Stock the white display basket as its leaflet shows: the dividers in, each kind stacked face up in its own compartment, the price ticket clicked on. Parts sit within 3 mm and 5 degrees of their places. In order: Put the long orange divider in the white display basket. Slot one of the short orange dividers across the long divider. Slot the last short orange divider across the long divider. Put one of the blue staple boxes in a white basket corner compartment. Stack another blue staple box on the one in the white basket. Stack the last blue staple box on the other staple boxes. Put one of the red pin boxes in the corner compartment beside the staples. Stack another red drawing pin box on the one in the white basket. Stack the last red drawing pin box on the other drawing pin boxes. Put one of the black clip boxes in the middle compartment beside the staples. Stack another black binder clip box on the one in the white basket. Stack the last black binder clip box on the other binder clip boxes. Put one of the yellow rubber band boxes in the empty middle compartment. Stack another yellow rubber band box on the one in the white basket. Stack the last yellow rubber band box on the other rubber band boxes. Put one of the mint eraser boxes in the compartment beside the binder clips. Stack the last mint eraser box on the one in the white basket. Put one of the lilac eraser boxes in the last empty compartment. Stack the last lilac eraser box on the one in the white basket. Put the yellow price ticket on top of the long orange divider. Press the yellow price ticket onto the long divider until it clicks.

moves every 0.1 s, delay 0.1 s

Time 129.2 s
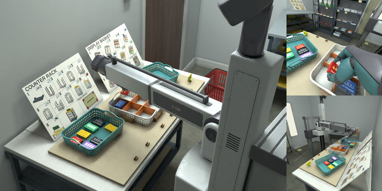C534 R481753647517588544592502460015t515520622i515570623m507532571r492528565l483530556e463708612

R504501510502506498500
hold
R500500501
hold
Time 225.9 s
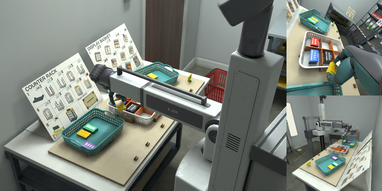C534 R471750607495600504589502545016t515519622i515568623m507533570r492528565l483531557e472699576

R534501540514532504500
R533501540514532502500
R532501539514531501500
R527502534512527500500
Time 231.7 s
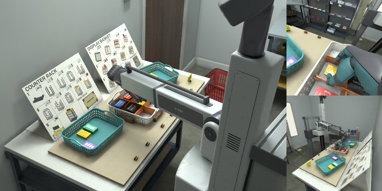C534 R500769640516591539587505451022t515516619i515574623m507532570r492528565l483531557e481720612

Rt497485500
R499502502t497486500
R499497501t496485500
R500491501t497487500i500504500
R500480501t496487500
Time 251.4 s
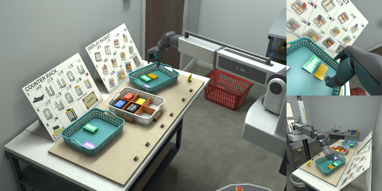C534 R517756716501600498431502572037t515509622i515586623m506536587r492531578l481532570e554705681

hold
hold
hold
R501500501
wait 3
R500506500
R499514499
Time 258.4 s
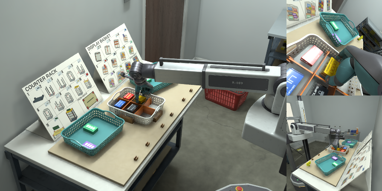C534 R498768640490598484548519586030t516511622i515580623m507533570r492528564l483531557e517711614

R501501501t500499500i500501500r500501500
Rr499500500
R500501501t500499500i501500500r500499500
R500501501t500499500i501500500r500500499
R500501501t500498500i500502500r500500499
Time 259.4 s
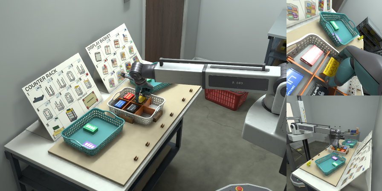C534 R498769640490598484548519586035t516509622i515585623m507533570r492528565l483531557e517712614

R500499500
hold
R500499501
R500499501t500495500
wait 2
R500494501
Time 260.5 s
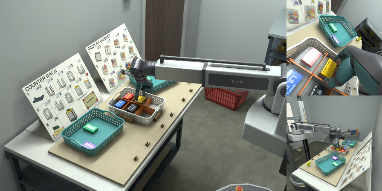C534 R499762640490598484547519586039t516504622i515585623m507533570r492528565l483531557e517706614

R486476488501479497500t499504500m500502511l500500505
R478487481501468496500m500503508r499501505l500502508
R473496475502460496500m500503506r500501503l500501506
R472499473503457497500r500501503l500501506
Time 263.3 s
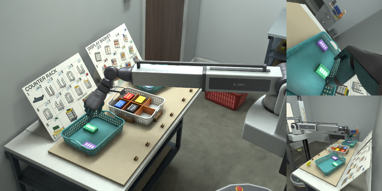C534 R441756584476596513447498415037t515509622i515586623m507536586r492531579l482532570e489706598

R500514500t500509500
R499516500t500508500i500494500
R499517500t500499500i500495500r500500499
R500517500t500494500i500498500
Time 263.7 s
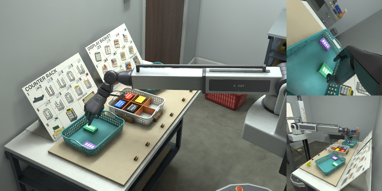C534 R441762583476596513447498415026t515517622i515579623m507536586r492531579l482532570e489711598

R500517501t500497500i500499500
R500517501t500502500
R501517501t500504500
R501516501t500505500
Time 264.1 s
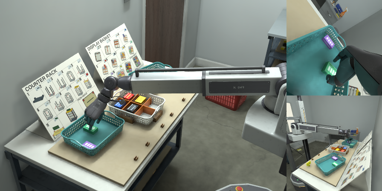C534 R441770583476596513447498415027t515514622i515576623m507536586r492531578l482532570e489718598

R500513501i500496500
R500510501t501508498i501490499m500499497r500499496l501500498
R500506500t501500500i500501500m499500501r500500499l500500501
Rt500499500
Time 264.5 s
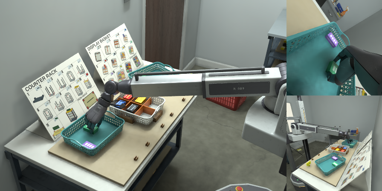C534 R441776583476596513447498415019t515520621i516572623m507536585r492531577l482532569e489723598

R501500501r500500501
Rl500501501
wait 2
R500499501
hold
R500499501
hold
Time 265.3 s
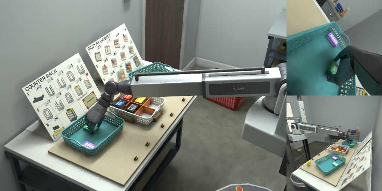C534 R441776583476596513447498415023t515519622i515576623m506537587r492531578l482532571e489724598

hold
Rt500502500i500499500
Rt500505500i500496500
hold
Rt500504500i500496500
Ri500498500m500500499
Rt501508498i501492499m501499497r500499497l501499498
Rt501514496i501486498m501498496r500499496l502499496
Rt501514496i501485498m500498496r500499496
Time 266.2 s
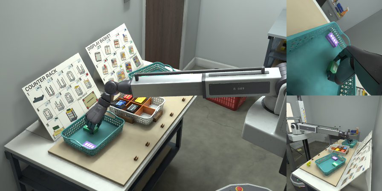C534 R441776583476596513447498415017t515522622i516573623m506536585r492531577l482532569e489724598

Rt501515496i501485498m500498496r500499496l502500496
Rm500498496r500499496l502499496
Rm500499496r500499496l501499496
Rm500499496r500499496l501499496
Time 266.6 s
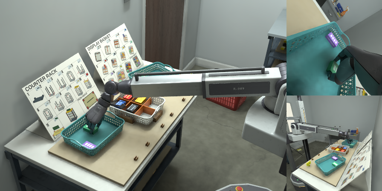C534 R441776583476596513447498415015t515523622i515573623m507534581r492530573l483531565e489724598

Rm500499496r500499496l501499496
R500498501m500499496r500499496l501500497
R500493501m500499496r500499496
R501485501m500499496r500500496l500501499
R501473501
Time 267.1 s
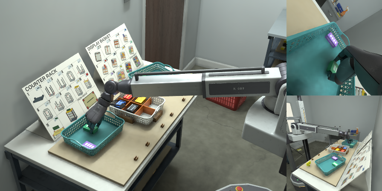C534 R441776583476596513447498415014t515523622i515573623m507532575r492528568l484530559e489723598

R500462501t500514496m500500497r500500497l500501499
R501457502500501500500
R505459503500504500500
R517468507498512498500m500501499r499501498
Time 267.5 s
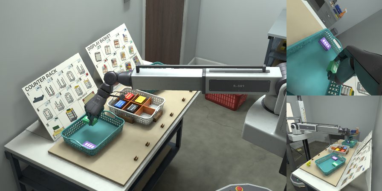C534 R441760583476596513447498415014t515523622i515573623m507532571r492528565l483531557e489710598

R530479512496521496500
R540489517495529494500
R545496520494534494500
R548500521493535495500
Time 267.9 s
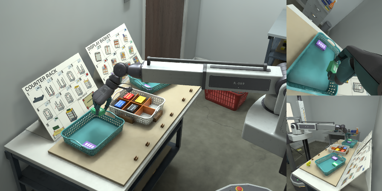C534 R453751588485598514425498434015t515523621i515573623m507533570r492529565l483531557e503701597

R549501522492536496500
R549501522492536497500
R550501522492536498500
R550501522491535499500
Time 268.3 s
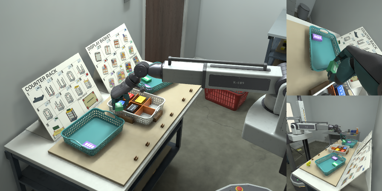C534 R474751596496600506402498482015t515523621i515573623m507533570r492529565l483531557e527700596

R548501522492534500500
R542502519493530501500
R533502515495524501500
R523503511497517500500
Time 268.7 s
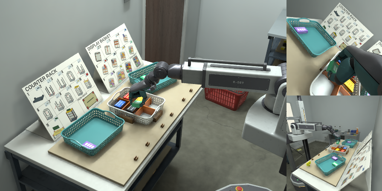C534 R493751603496600495404498527015t515523621i515573623m507533570r492529565l483531557e549701595

R514503507498510500500
R506502504499505500500
hold
hold
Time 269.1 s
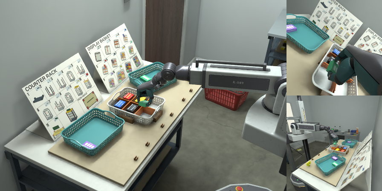C534 R502752606493599491412498548015t515523621i515573623m507533570r492529565l483531557e555702594

hold
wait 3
R501501502
hold
hold
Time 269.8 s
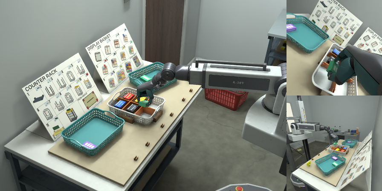C534 R502752607493599492412498548015t515523621i515573623m507533570r492529565l483531557e555702594

hold
R500505500502500499500
R500512500503501498500
R500521500504501498500
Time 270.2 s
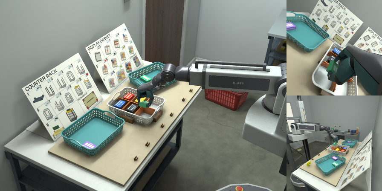C534 R502753607494600493412498548015t514523621i515573623m507533570r492529565l483531557e555703594

R501528499505501498500
R501530499504501499500
R500528501
R500521502
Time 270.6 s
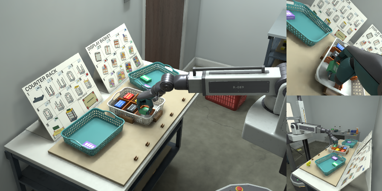C534 R502766606496600499413497550015t514523621i515573623m507533570r492529565l483531557e554712591

R500513501
R501506501
R500501501
hold
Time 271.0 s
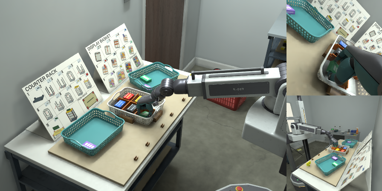C534 R502771606496600499413497550015t514523621i515573623m507533570r492529565l483531557e554717591

hold
R500500501t501511498i501488499
R500501501t500504500i500496500r500500499
Rt500499500i500500499r500500501
R500501501i500501500r499500500
Rt500500499r500500499
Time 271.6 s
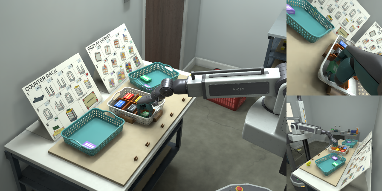C534 R502771606496600499413497550017t514521622i515574623m507533570r492529565l483531557e554717591

R500501501i500501500r500500499
Rt500498500i500502500
R501501501
Ri500501499
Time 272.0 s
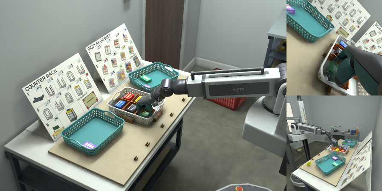C534 R502772606496600499413497550018t514521621i515576623m507533570r492529565l483531557e554718591

hold
R500500502t500497500
R499499502
Rt500496500i500501501
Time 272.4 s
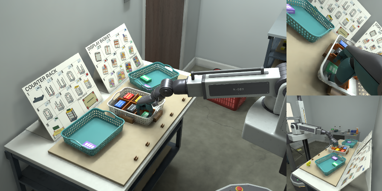C534 R502772606496600499413497550018t515521621i515576622m507533570r492529565l483531557e553718591

R500498501
hold
hold
R500500501
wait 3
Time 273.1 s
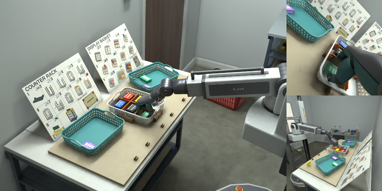C534 R502771606496600499413497550020t514519621i515576623m507533570r492529565l483531557e553717591

hold
Rt500499500
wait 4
R500499501
R500494501
R499486502t500499501
R499473502t500500501m500500503r500500502l500500502
R500464503500499500500t500501500m500501504r500500503l499501504
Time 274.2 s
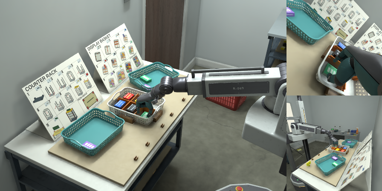C534 R501767607496600499413497550021t514518622i515576623m507533570r492529565l483531557e553715591

R501466512500496500500m500501510r500500505l500500508
R501473523500492499500i500499500m500502507r500500505l500500505
R501484537501487499500m499502509r500500505l500499506
R502494549502482499500m499502507r500501503l500500505
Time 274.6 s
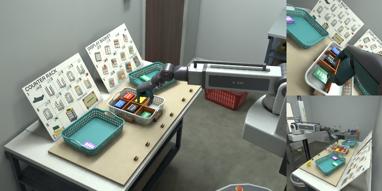C534 R502754611497600499410497544020t514520622i515576623m507534579r492529571l483531563e554703596

R503499555502480499500r500501503l500500505
R503500555503480500500m500501503r499501502l500501502
R503501555503480500500m500501502r499501502l500501502
R504501555503480500500r499501502l500501502
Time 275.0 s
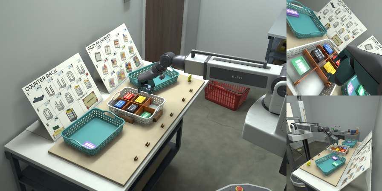C534 R503753636498600503401498514021t514520622i515576623m506536586r492530576l482531568e554702620

R504501555503480500500r500501502l500501502
R504501555503480500500l500501502
R504501555502480500500
R504501555502480500500
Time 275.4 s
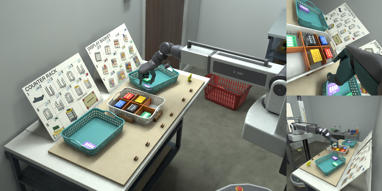C534 R505753660497600506401498483021t514520622i515576623m506536587r491531578l482532570e553703646

R503501555503480501500
R503501555503480501500
R504502554502480501500
R504503552502481501500
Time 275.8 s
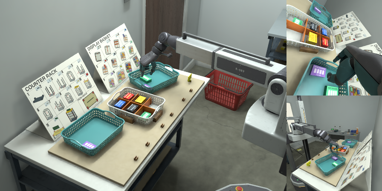C534 R507754681494599508409498458021t514520622i515576623m506536587r491531578l481532570e550703674

R503504546502484501500
R502505537502487501500
R502505525501491501500
R501503515501495500500
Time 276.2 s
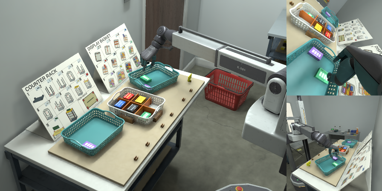C534 R508756702490599509424498435021t514520622i515576623m506536587r491531578l481532570e548705697

R501502507501498500500
hold
R500500501500500500500
hold
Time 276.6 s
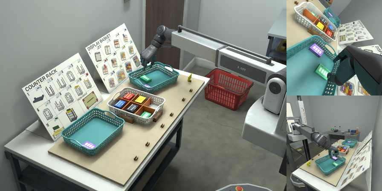C534 R508756704489599509426498432021t514520622i515576623m506536587r491531578l481532570e547706702

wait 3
R500500500
R500500499
hold
hold
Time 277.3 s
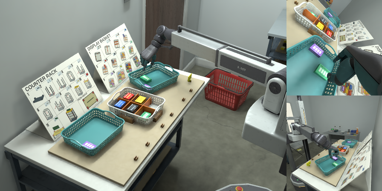C534 R508756704489599509426498432021t514520622i515576623m506536587r491531578l481532570e547706702

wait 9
R500506501
R500513501
R500523501
R500530500
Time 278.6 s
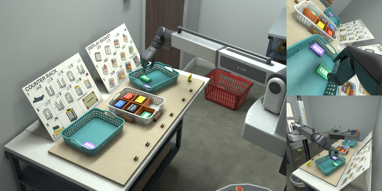C534 R508758704489599509426498432021t514520622i515576623m506536587r491531578l481532570e547708702

R500532500500501500500
R500530501
R501522500
R501513500
